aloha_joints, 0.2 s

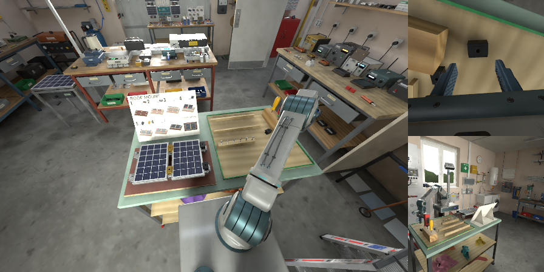R joints 42 60 -14 58 13 64 13, 503 -505 95, -1 1 -100, -93 -37 0, 59. Torso joints 609. Base. Camera 0 137 737, 64 -11 -76, -17 -99 0
[0.738, 1.041, -0.243, 1.012, 0.233, 1.125, 0.224, 0.54, 0.609, 0.000, 0.000, 0.000]

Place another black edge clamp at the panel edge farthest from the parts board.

[0.751, 1.095, -0.253, 0.947, 0.242, 1.131, 0.268, 0.54, 0.609, 0.000, 0.000, 0.000]
